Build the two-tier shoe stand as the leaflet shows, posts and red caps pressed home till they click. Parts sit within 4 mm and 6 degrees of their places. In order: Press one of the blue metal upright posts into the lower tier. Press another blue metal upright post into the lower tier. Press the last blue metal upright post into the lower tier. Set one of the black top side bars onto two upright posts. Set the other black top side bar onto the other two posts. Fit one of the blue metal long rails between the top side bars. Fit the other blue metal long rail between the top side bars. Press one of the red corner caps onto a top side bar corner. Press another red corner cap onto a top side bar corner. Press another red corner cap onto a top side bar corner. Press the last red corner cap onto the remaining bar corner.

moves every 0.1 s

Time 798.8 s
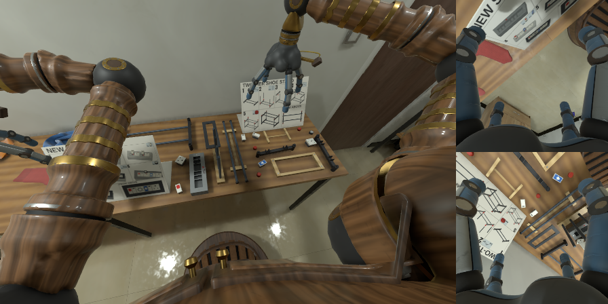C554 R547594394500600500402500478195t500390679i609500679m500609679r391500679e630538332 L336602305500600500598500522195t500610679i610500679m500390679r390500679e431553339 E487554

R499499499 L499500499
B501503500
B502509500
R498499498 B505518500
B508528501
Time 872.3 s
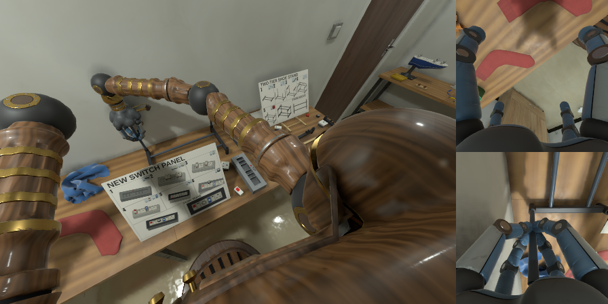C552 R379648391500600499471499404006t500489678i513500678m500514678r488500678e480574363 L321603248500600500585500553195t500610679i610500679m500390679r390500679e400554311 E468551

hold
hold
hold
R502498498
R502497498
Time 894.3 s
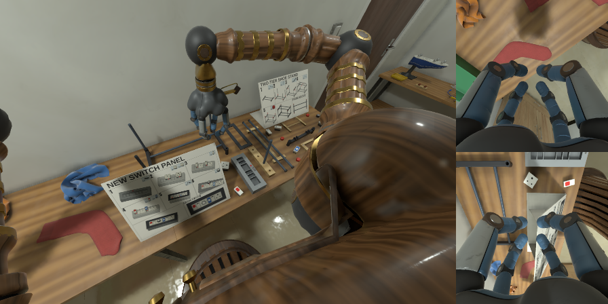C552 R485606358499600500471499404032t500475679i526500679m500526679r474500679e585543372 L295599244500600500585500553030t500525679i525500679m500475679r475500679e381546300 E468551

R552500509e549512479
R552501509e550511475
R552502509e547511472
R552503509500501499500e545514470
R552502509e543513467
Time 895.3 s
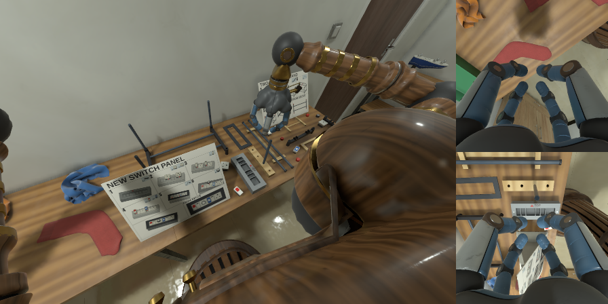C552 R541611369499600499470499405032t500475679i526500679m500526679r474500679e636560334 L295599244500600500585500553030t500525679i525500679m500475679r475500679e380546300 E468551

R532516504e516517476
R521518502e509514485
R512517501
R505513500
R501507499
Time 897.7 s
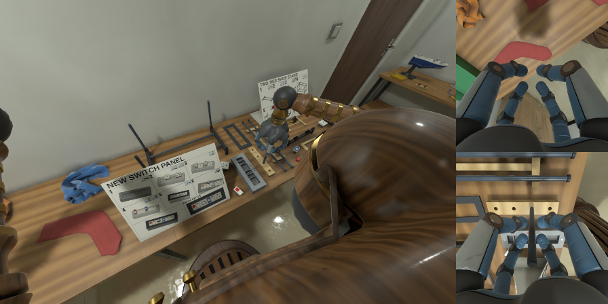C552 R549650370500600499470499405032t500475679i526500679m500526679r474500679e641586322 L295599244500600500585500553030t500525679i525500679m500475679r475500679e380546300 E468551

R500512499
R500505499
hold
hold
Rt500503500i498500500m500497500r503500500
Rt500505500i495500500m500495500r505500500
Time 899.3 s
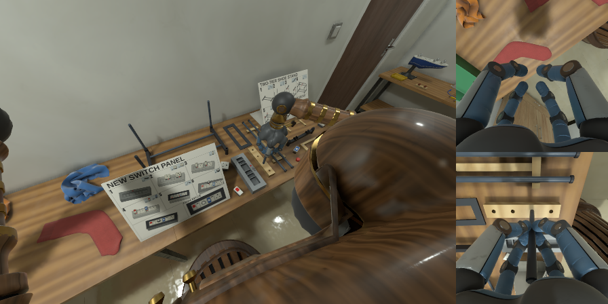C552 R549654370500600500470500405008t500486679i514500679m500514680r486500680e641588322 L295599244500600500585500553030t500525679i525500679m500475679r475500679e380546300 E468551

Rt500521488i475500482m500470481r529500481
hold
Rt500519489i476500484m500472482r527500482
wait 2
R500494498
R500487498
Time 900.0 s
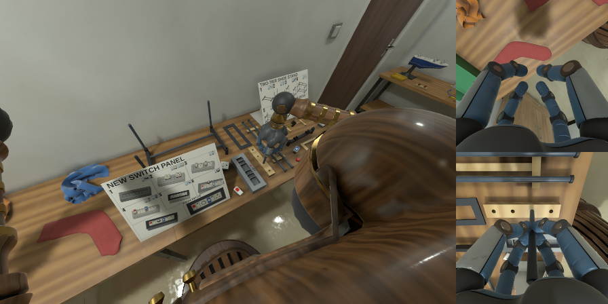C552 R549653370500600500470500405006t500488679i513500679m500514680r487500679e641588321 L295599244500600500585500553030t500525679i525500679m500475679r475500679e380546300 E468551

R499479499
R496473500e498481511
R487469504
R476468509t500521487i473500481m500468479r530500479
R467473513t500523485i470500478m500465476r533500476
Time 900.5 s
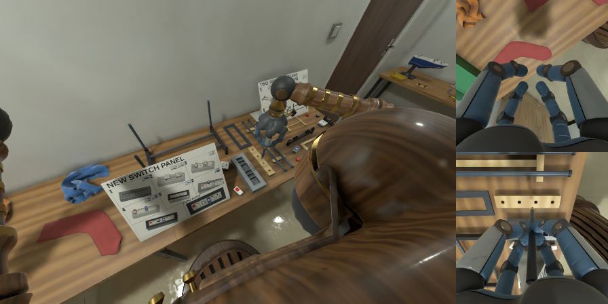C552 R543638373500600500470500405006t500488679i513500678m500514680r487500679e638579330 L295598244500600500585500553030t500525679i525500679m500475679r475500679e380546300 E468551

R460479516t500525483i467500475m500462473r536500473
R457484517m500462472
R456487517t500520487i474500481m500469479r529500479e461490544
R456489517t500518489i476500484m499472482r527500482e461490540
R455492517e460493537
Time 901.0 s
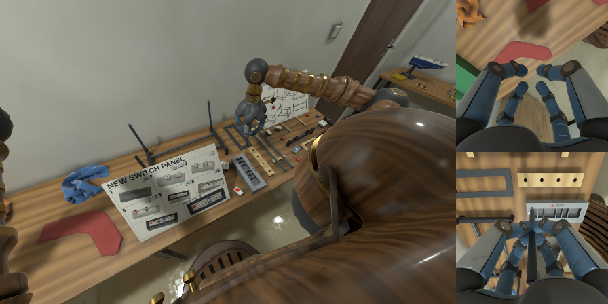C552 R520631382500600500470500405006t500488679i513500678m500513680r487500679e619573353 L295599244500600500585500553030t500525679i525500679m500475679r475500679e380546300 E468551

R455496517501499501500t500521487i473501481m499469479r530500479e458497534
R456500517t500523485i470501478m500465475r533500476e460498530
R463507514t500525483i467500475m500462472r536500473
R472513511
R484516506
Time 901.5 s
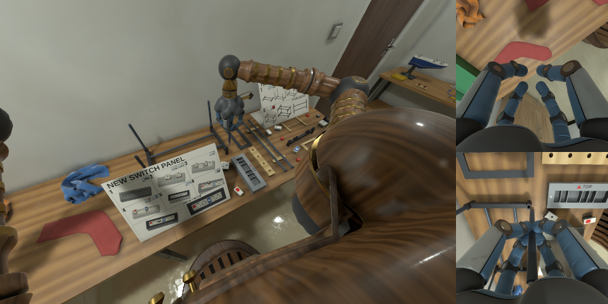C552 R499633391500600500471500404006t500488679i513500678m500513680r487500679e600573368 L295599244500600500585500553030t500525679i525500679m500475679r475500679e381546300 E468551

R494517502
R499513500
R500507499t500520488i474501482m499469480r529500480
R500503499t500518489i476501484m499472482r527500482
hold
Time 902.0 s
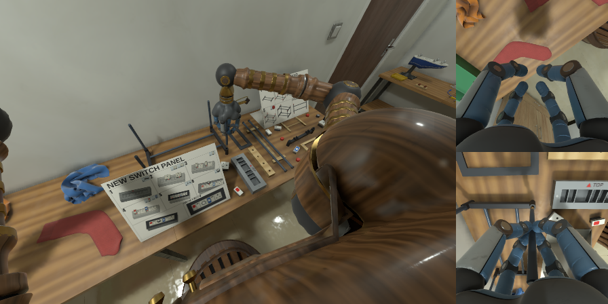C552 R497639392500600500471500404006t500488679i513500678m500514680r487500679e598577368 L295599244500600500585500553030t500525679i525500679m500475679r475500679e380546300 E468551

hold
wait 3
R501499498
hold
R501499499
hold
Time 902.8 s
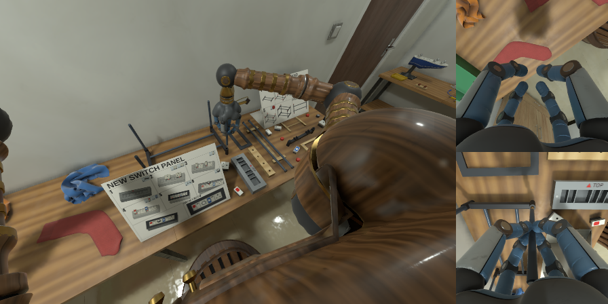C552 R497639392499600500471500404006t500488679i513500678m500514680r487500679e599577368 L295599244500600500585500553030t500525679i525500679m500475679r475500679e381546300 E468551

hold
hold
R499501498499500500500
R499502498498500501500
R500504498
R500504499
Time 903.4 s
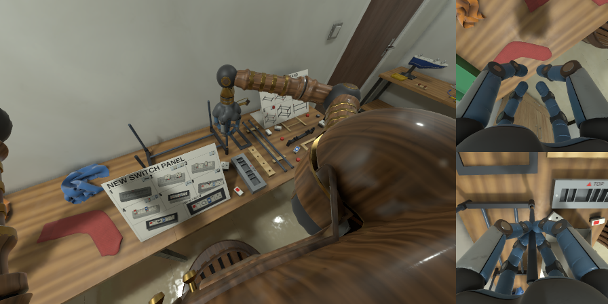C552 R497641392499600498471498404006t500488679i513500678m500514680r487500679e599578368 L295599244500600500585500553030t500525679i525500679m500475679r475500679e381546300 E468551

R500504499
R500504499
R500505499
R500505499e499500501
R500505499
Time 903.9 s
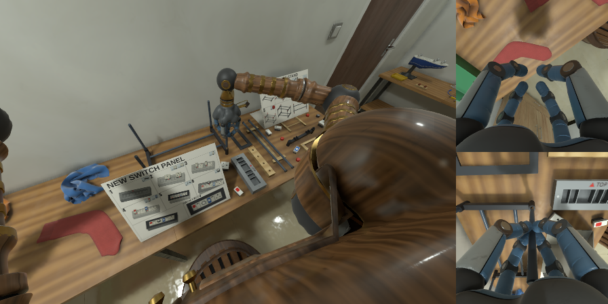C552 R497644392499600498471498404006t500488679i513500678m500514680r487500679e599579368 L295599244500600500585500553030t500525679i525500679m500475679r475500679e381546300 E468551

R500504499
R500504498
R500505499
R500505499
R500504499
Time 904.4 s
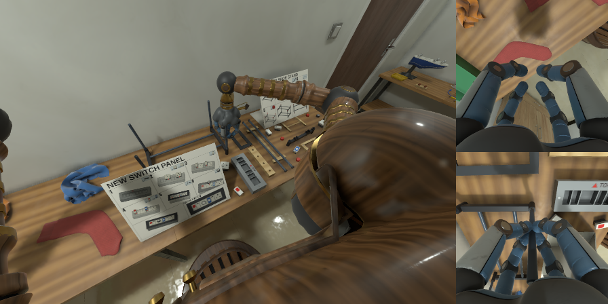C552 R497647392499600498471498404006t500488679i513500678m500514680r487500679e599581368 L295599244500600500585500553030t500525679i525500679m500475679r475500679e381546300 E468551

R500504498
R501505498
R501506499t499519488i475501483m498470480r529500480
R500509499t499522486i472501480m499467476r532500477
R500500499t499525483i467500475m499462471r536500472
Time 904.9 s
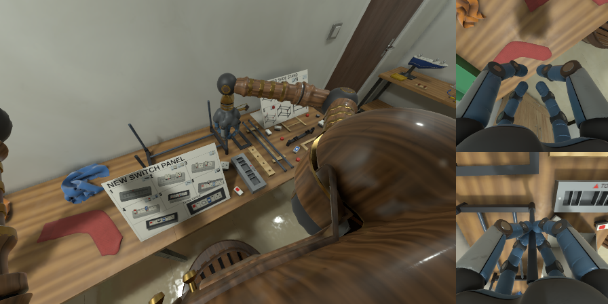C552 R497648393499600499471498404006t500488679i513500678m500513680r487500679e599582368 L295599244500600500585500553030t500525679i525500679m500475679r475500679e380546300 E468551

R500498499m500462472r536500474
Rr536500473
hold
hold
hold
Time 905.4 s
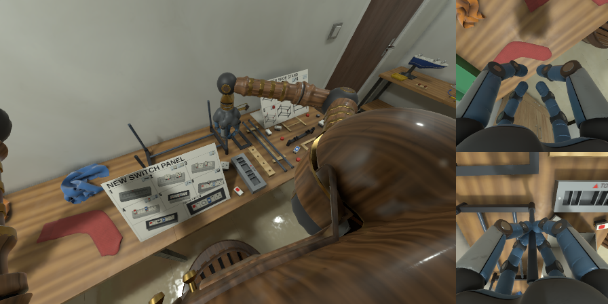C552 R497647392499600498471498404006t500488679i513500678m500513680r487500679e599581367 L295599244500600500585500553030t500525679i525500679m500475679r475500679e381546300 E468551

Rt500523485i470500478m500465475r533500476
Rt500519489i476500484m500471482r526500483
R500498499
R500497498m500471481
R500496498t500519488r527500482
R500496499
Rt500520487i474501482m500469479r529500480
R500498499t500519488i476501484m500471480r527500482
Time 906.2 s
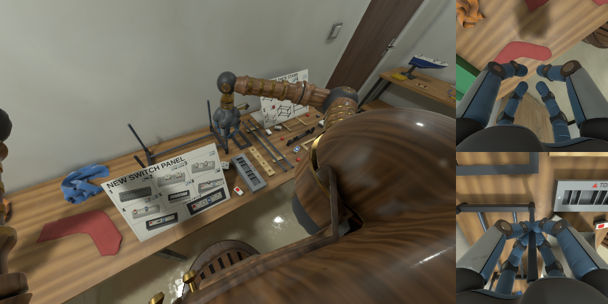C552 R497646392499600498471498404006t500488679i513500678m500514680r487500679e599581367 L295599244500600500585500553030t500525679i525500679m500475679r475500679e381545300 E468551

hold
Ri476500484
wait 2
R501500499
R501502499t500515491i480500487m500476485r522500486
Rt500506497i492500496m500490495r509500495
R500500499t500499500i501500500m500501500r499500500
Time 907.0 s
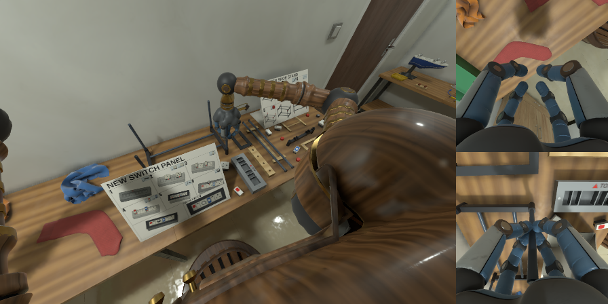C552 R497647392499600498471498404008t500487680i514500679m500514680r486500680e599582367 L295599244500600500585500553030t500525679i525500679m500475679r475500679e380546300 E468551

Rt500499500m500501500r499500500
Rt500499499i501500499m500501499r499500499
Rt500498499i502500499m500502499r498500499
Rt500495499i505500499m500505499r495500499
Rt500489500i511500500m500511499r490500500
hold
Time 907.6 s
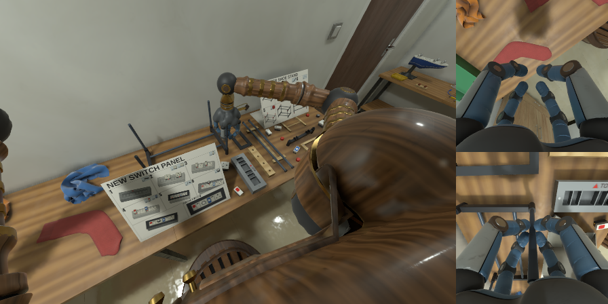C552 R497647392499600498471498404021t500480679i520500678m500520679r480500678e599582367 L295599244500600500585500553030t500525679i525500679m500475679r475500679e381546300 E468551

Ri506500501m500506500
hold
hold
R500498499t500498500i502500500m500502500r498500500
R500489499t500495500i505500500m500505500r494500500
R500477499
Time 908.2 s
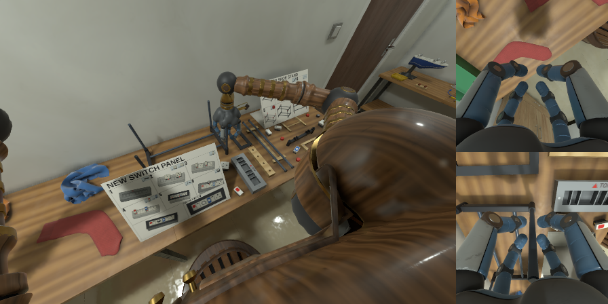C552 R497645392499600498471498404036t500472679i528500679m500528679r473500679e599581367 L295599244500600500585500553030t500525679i525500679m500475679r475500679e381546300 E468551

R500464498e497480504
R501455499e497473504
R503451500500501499500e496472504
R507451502500503499500e500474502
R522462507500509500500e511481493 Le500502500
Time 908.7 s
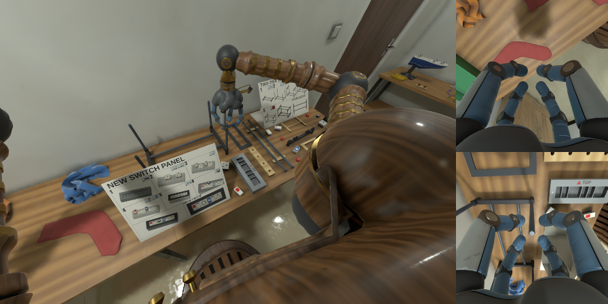C552 R498622393499600499469499405042t500469679i531500679m500531679r469500679e599568368 L295599244500600500585500553030t500525679i525500679m500475679r475500679e381546300 E468551

R538477513499514500500e525479484
R548492515499517500500e532474477
R551500515500518499500e531483476
R551505514500519499500e529500477
R549507514500519500500e526506478
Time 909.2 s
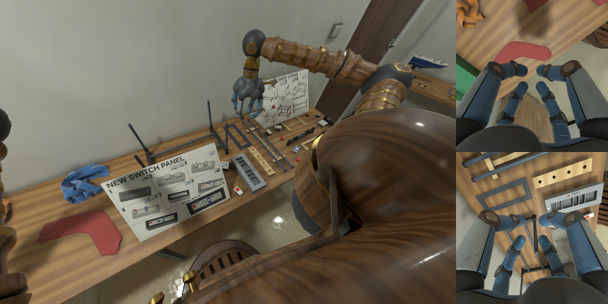C552 R523617401499600499441499419042t500469679i531500679m500531679r469500679e617559356 L295598244500600500585500553030t500525679i525500679m500475679r475500679e380545300 E468551

R549509514500518500500e524506478
R550510514500518499500e521506479
R550509514500518499500e520506479
R549509513501518499500e518506480
R549510513501518499500e516505481
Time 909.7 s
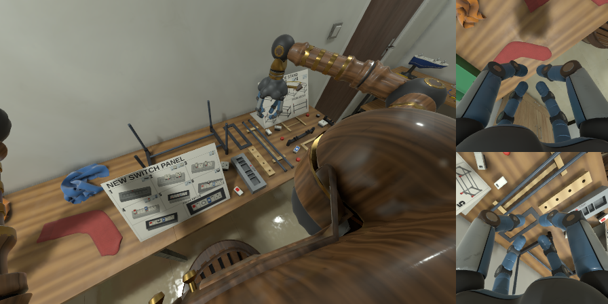C552 R550623409499600499417498445042t500469679i531500679m500531679r469500679e630563342 L295599244500600500585500553030t500525679i525500679m500475679r475500679e380545300 E468551

R549511513500518499500e515505481
R549509513500518499500e512505484
R549509513501518499500e510504486
R549510513501518499500
R549511513501518499500
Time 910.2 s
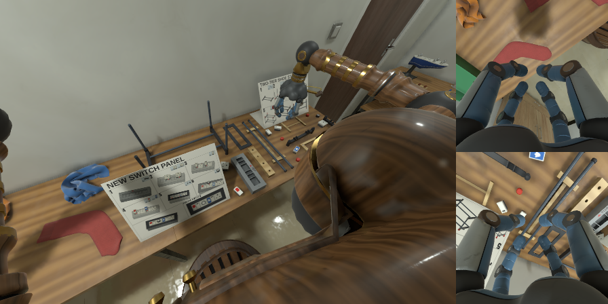C552 R578630417499600499403499477042t500469679i531500679m500531679r469500679e638566331 L295599244500600500585500553030t500525679i525500679m500475679r475500679e380546300 E468551

R548511513501518499500e505506492
R549512513501518499500e504503494
R548514513501517499500
R546517512501517499500
R538519510501514499500
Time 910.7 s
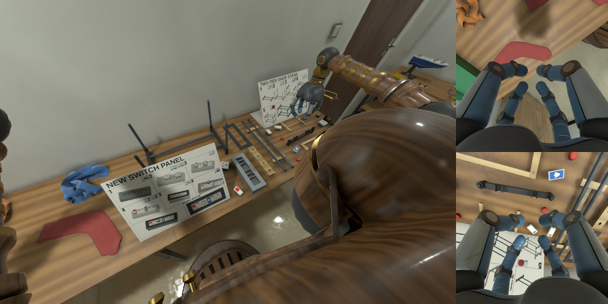C552 R605637425499600499401499511042t500469679i531500679m500531679r469500679e640570327 L295598244500600500585500553030t500525679i525500679m500475679r475500679e380545300 E468551

R530521508501511499500e499509501
R519520505501507499500
R510518502501504499500
R503513501
R500508499
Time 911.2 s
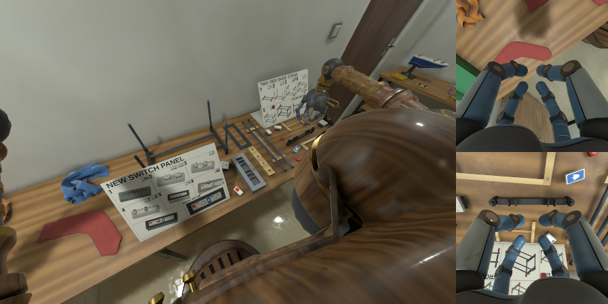C552 R615648428499600500403499523042t500469679i531500679m500531679r469500679e640575326 L295598244500600500585500553030t500525679i525500679m500475679r475500679e380545300 E468551

R499504498
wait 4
R499498499
hold
R499498499
hold
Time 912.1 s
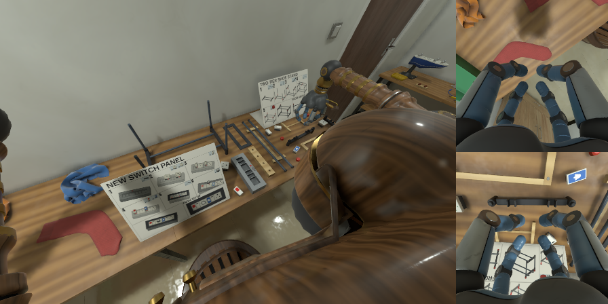C552 R614649428500600500403500523042t500469679i531500679m500531679r469500679e640576326 L295598244500600500585500553030t500525679i525500679m500475679r475500679e380545300 E468551

hold
R502506495
R504515491
R505524490500501500500e501512496
R505530490e501515494
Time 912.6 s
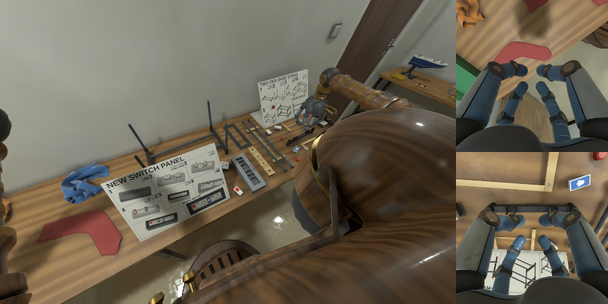C552 R616658425500600500403500524042t500469679i531500679m500531679r469500679e641580324 L295598244500600500585500553030t500525679i525500679m500475679r475500679e380546300 E468551

R504534491e499519497
R502535494e497520500
R501531497e496516502
R500525498
R499517498
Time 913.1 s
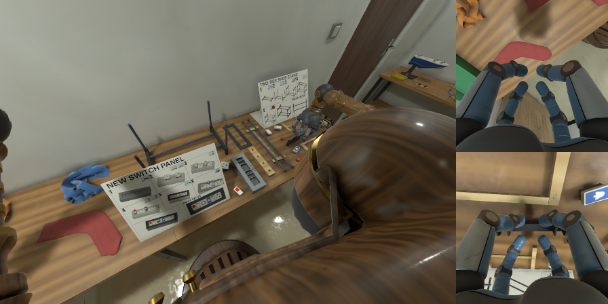C552 R617675423500600500403500524042t500469679i531500679m500531679r469500679e640589322 L295599244500600500585500553030t500525679i525500679m500475679r475500679e380546300 E468551

R499511499
R500507499
R500503499
R500500499
hold
R500499498t500506500i495500500m500495500r506500500
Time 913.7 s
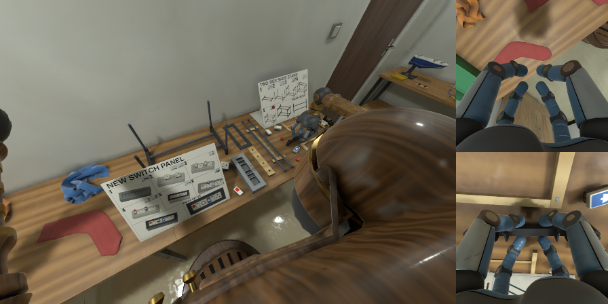C552 R617679424500600500403500524042t500469679i531500679m500531679r469500679e640591322 L295599244500600500585500553030t500525679i525500679m500475679r475500679e380546300 E468551

hold
Rt500506500i495500500m500494500r506500500
Rt500506500i495500500m500494500r506500500
Rt500506500i495500500m500494500r506500500
Rt500500499i494500499m500499499r501500499
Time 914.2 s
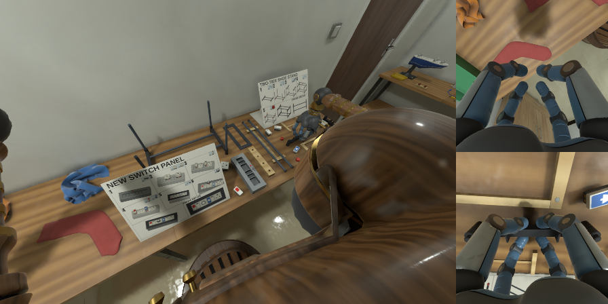C552 R617679423500600500403500524028t500477680i524500680m499524680r476501680e640591322 L295599244500600500585500553030t500525679i525500679m500475679r475500679e380546300 E468551

Rt500504498i497500498m501495497r505499497
Rt500507496i493501496m501491495r510499495
Rt500510496i491501495m501488495r513499494
Ri490501495
Rr511497494
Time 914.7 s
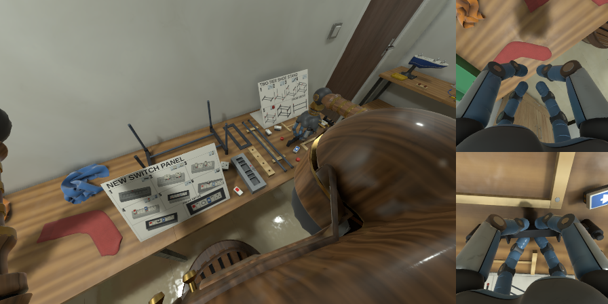C552 R617679423500600500403500524023t500479679i522498678m499522679r477503679e640591322 L295599244500600500585500553030t500525679i525500679m500475679r475500679e380546300 E468551

Ri491503496r511496495
Rr511495495
hold
hold
R500492499i492504496m503491496r511495495
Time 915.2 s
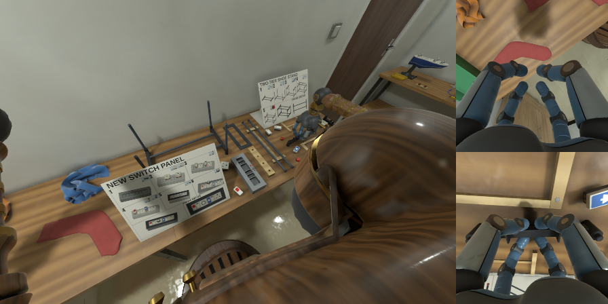C552 R617678423500600500403500524023t500479679i522499678m498522679r477502679e640591322 L295599244500600500585500553030t500525679i525500679m500475679r475500679e380546300 E468551

R499486499
R495478498500499500500
R489472496500498500500m504491495r511494494e502484503
R479468494500496500500
R469467492500494500500
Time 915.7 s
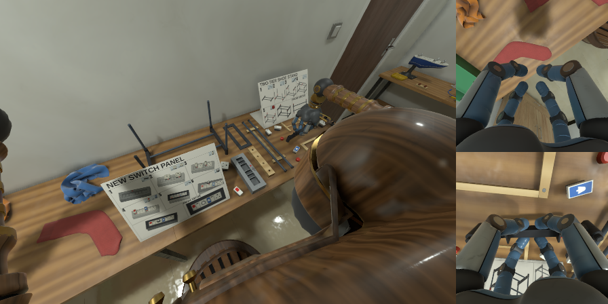C552 R610665422500600500402500519023t500479679i522499678m498522678r477502679e641585322 L295599244500600500585500553030t500525679i525500679m500475679r475500679e380546300 E468551

R461468491500492500500i492505496m504491496r511493495
R457470490499491500500e497486509
R454473489499490501500e495485513
R453475489499490501500
R453476489500491500500
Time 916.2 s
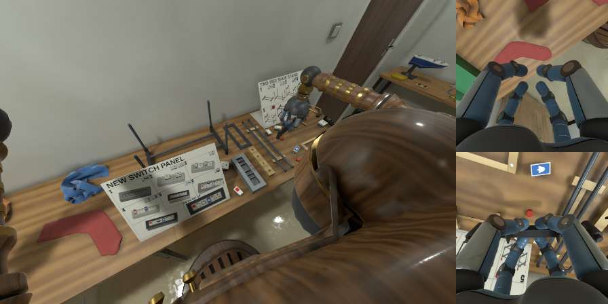C552 R586650417501600500400501502023t500479679i522499678m498522678r477502679e640577326 L295598244500600500585500553030t500525679i525500679m500475679r475500679e380546300 E468551

R452477488500491500500
R452477488499490501500e488487521
R452477489499490501500
R452477489499490501500
R452477488500490501500t499507496i492506496m505491495
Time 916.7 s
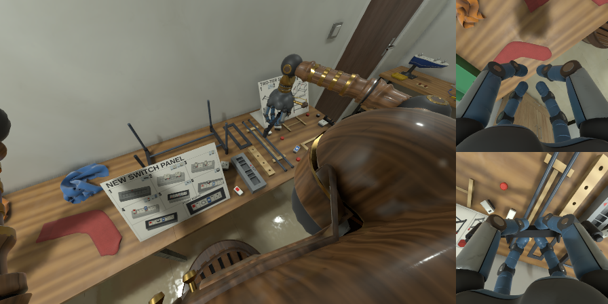C552 R560637411500600500401500483023t500479679i522499678m498522678r477502679e635570336 L295598244500600500585500553030t500525679i525500679m500475679r475500679e380545300 E468551

R452478488500490501500e482488524
R452477489499490500500
R452477488499490500500
R452479488500491501500e476490526
R452478488500491501500t499507496m506491496e474488526
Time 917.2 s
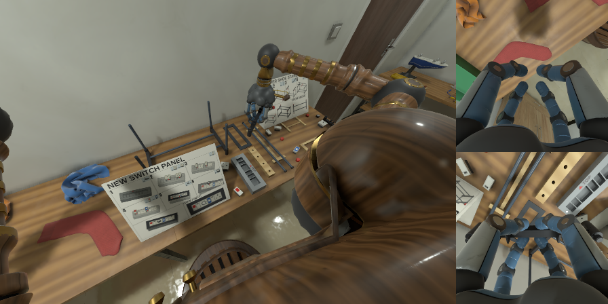C552 R534627405500600500406500466023t500479679i522499678m498522678r477502679e624566349 L295600244500600500585500553030t500525679i525500679m500475679r475500679e380546300 E468551

R452478488500490500500e469487528
R451479488500490500500e467490528
R451479488500490501500e465490527
R451482487499490501500e463490526
R451485486499491500500e462491525
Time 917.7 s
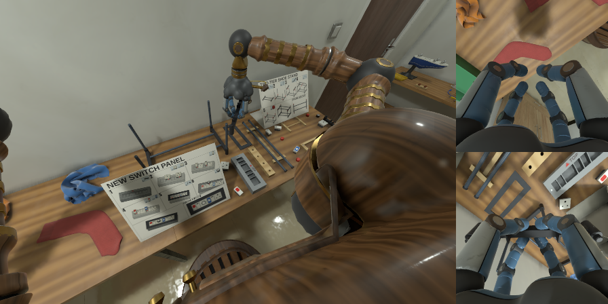C552 R507616399500600500414500448024t500479678i522499678m498522678r477502679e606557363 L295599244500600500585500553030t500525679i525500679m500475679r475500679e381545300 E468551

R450487485500491500500e460494524
R449488485500490501500e456494523
R449491485500490501500e455495521
R450492485500491501500e453495519
R450493484500491501500e452496517
